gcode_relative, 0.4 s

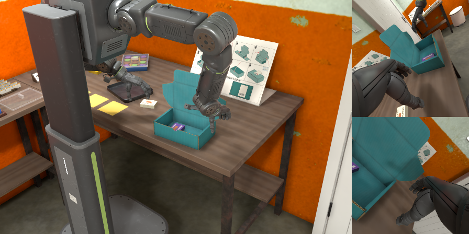R 264 -402 117, 17 3 -98, 97 17 17, 68, tips 12 -1 105, 17 80 105, 3 79 105, -11 80 102, -23 80 90. L 231 -16 122, 10 -15 -98, -55 81 -18, 68, tips 12 1 105, 18 -79 105, 3 -79 105, -11 -80 102, -22 -79 90. Base. Camera -751 -1090 879, 64 57 -51, 65 -76 -3

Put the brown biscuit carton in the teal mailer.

T1 G91 G1 X-0.4 Y0.1 Z0.2 A0.0 B0.0 C0.0 S68.0
T2 G91 G1 X43.2 Y82.1 Z0.1 A-0.4 B-0.6 C6.4 S67.7
